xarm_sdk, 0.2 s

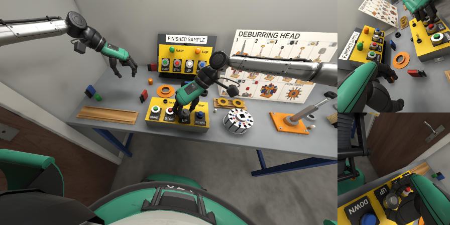R 401 -12 73, 0 0 -100, -50 87 -1, 30, tips 14 24 124, 24 69 125, 7 69 125, -10 40 63, -21 39 57. L 538 282 134, -1 1 -100, -37 93 1, 46, tips 15 -16 124, 24 -77 126, 6 -77 126, -10 -40 66, -21 -39 60. Base. Head 9 49. Camera 121 11 465, 56 10 -82, 15 -99 -2
right.set_servo_cartesian([401.1, -11.6, 72.7, -179.6, 0.1, -150.3])
right.set_gripper_position(265)
right.move_thumb(14.3, 24.3, 124.0)
right.move_index(24.5, 69.3, 125.1)
right.move_middle(6.5, 69.2, 125.0)
right.move_ring(-9.5, 40.2, 62.7)
right.move_little(-20.8, 39.0, 56.8)
left.set_servo_cartesian([538.4, 282.1, 133.9, 179.6, -0.2, -158.5])
left.set_gripper_position(408)
left.move_thumb(15.1, -16.3, 124.4)
left.move_index(24.2, -77.3, 125.8)
left.move_middle(5.6, -77.4, 125.8)
left.move_ring(-10.2, -39.9, 65.7)
left.move_little(-21.4, -39.0, 59.6)
base.move(0.0, 0.0, 0.0)
head.move(8.5, 49.2)

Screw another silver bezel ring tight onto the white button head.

right.set_servo_cartesian([400.6, -10.9, 72.5, -180.1, 0.2, -175.3])
right.set_gripper_position(134)
right.move_thumb(16.7, 43.8, 118.6)
right.move_index(22.1, 58.3, 123.1)
right.move_middle(5.4, 59.0, 122.0)
right.move_ring(-9.5, 40.2, 59.9)
right.move_little(-20.0, 40.0, 54.3)
left.set_servo_cartesian([538.5, 282.5, 133.7, 179.6, -0.2, -158.4])
left.set_gripper_position(405)
left.move_thumb(15.8, -16.2, 124.3)
left.move_index(24.2, -77.7, 125.8)
left.move_middle(5.7, -76.8, 125.8)
left.move_ring(-10.2, -40.0, 65.8)
left.move_little(-20.6, -39.1, 59.4)
base.move(0.0, -0.1, 0.0)
head.move(8.5, 49.1)
